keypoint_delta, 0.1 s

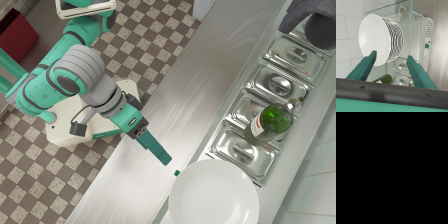R -33 707 117, 49 76 -43, -55 65 53, 79. Camera 1357, 0 96 29, 100 0 0

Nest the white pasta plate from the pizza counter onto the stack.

R493483509493518505476510518
